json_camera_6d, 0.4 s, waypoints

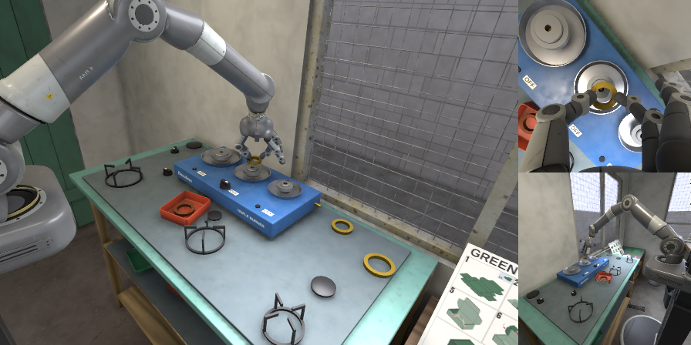R -15 -68 1111, -5 66 75, 100 0 6, 30, tips 0 -26 176, 30 94 176, 0 27 178, -30 98 175. Base. Camera 1515, 5 -88 -48
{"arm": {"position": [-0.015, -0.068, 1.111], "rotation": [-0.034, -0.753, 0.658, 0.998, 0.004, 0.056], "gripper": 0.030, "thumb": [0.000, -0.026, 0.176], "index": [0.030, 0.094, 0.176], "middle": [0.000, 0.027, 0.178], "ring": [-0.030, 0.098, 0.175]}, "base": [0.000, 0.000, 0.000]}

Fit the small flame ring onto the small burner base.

{"arm": {"position": [0.059, -0.034, 1.053], "rotation": [0.075, -0.748, 0.659, 0.997, 0.061, -0.044], "gripper": 0.015, "thumb": [0.000, -0.016, 0.172], "index": [0.030, 0.094, 0.176], "middle": [0.000, 0.009, 0.172], "ring": [-0.030, 0.097, 0.176]}, "base": [0.000, 0.000, 0.000]}
